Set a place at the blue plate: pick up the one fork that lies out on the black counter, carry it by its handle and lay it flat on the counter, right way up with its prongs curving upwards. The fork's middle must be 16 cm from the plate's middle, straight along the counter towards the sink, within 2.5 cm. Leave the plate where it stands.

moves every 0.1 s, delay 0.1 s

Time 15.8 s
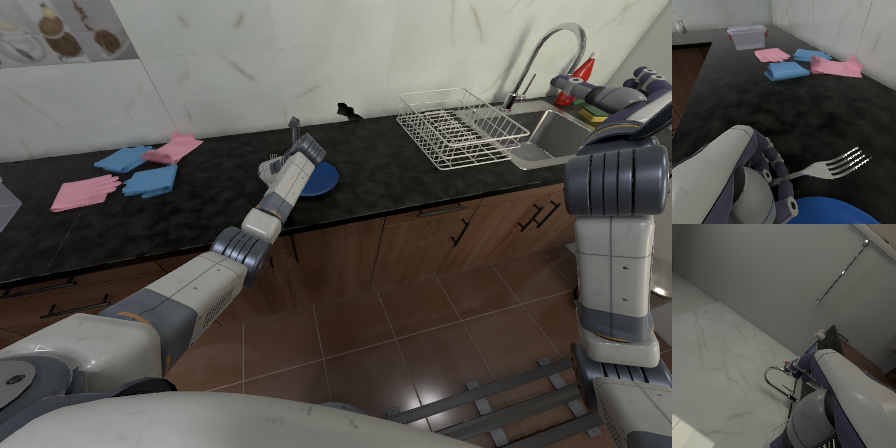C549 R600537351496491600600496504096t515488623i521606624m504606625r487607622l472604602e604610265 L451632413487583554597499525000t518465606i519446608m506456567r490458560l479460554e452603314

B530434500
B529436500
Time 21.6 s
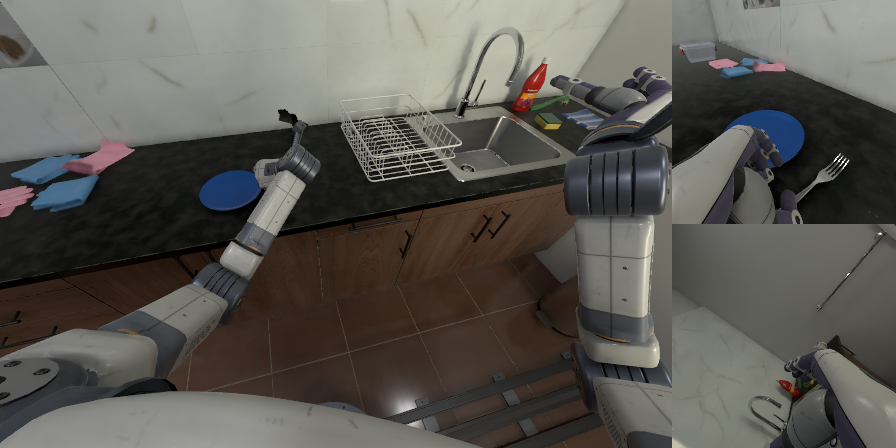C549 R600537351496491600600496504096t515488623i521606624m504606625r487607622l472604602e608610266 L456622402500580560599507491018t517476606i517430608m506457574r490459566l479461560e444617303

hold
hold
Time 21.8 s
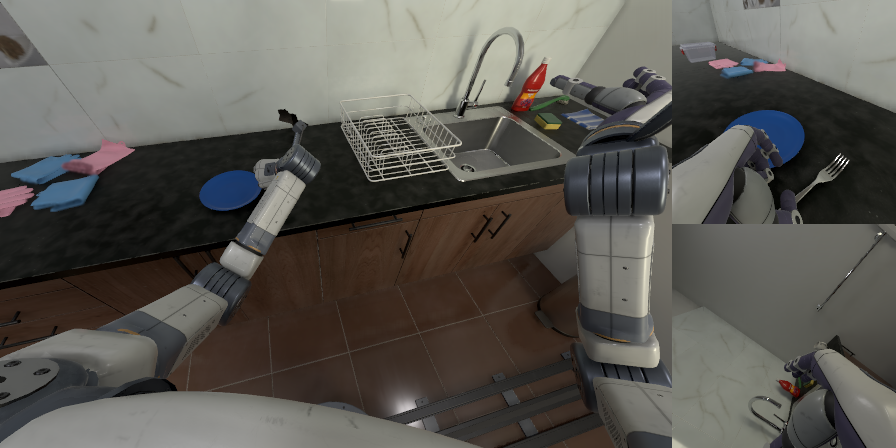C549 R600537351496491600600496504096t515488623i521606624m504606625r487607622l472604602e608610266 L456622402500580560599507491018t517476606i517430608m506457574r490459566l479461560e444617303

hold
hold
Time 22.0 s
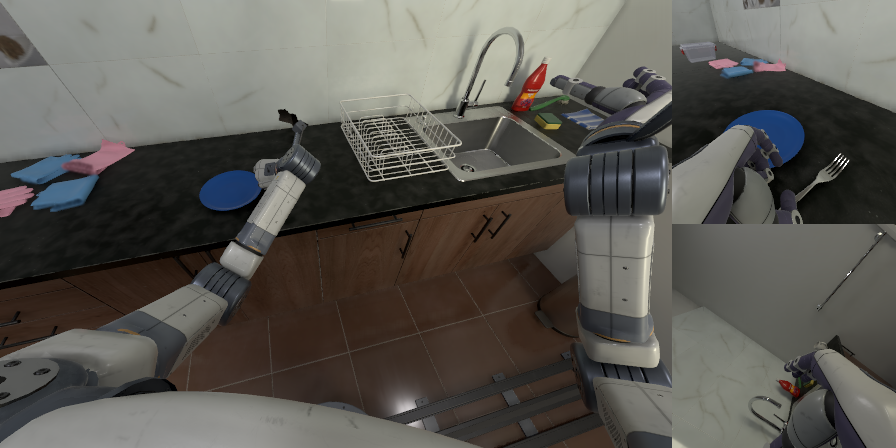C549 R600537351496491600600496504096t515488623i521606624m504606625r487607622l472604602e608610266 L456622402500580560599507491018t517476606i517430608m506457574r490459566l479461560e444617303

done
